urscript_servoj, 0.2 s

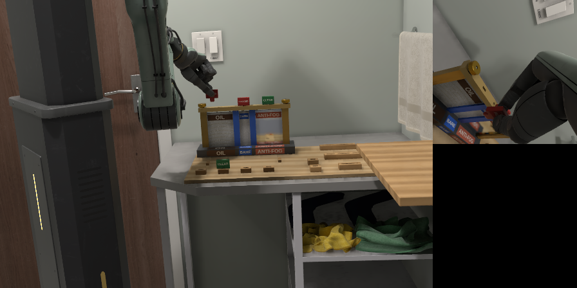R joints -60 18 106 -38 -81 -5, 499 436 243, 50 -30 -81, 68 72 16, 0, tips 19 42 148, 22 63 150, 8 54 76, -13 52 67. Torso joints 721. Base. Camera -390 -937 444, 53 82 -23, 83 -56 -7
servoj([-1.0505, 0.3113, 1.8582, -0.6583, -1.4096, -0.0889])
rq_move(255)
set_thumb([0.019, 0.042, 0.148])
set_index([0.022, 0.063, 0.150])
set_middle([0.008, 0.054, 0.076])
set_ring([-0.013, 0.052, 0.067])
set_torso([0.721])
set_base([0.000, 0.000, 0.0000])

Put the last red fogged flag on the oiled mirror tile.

servoj([-1.0184, 0.4215, 1.7084, -0.6458, -1.3647, -0.0811])
set_thumb([0.021, 0.053, 0.145])
set_index([0.024, 0.050, 0.145])
set_base([0.000, 0.000, 0.0006])
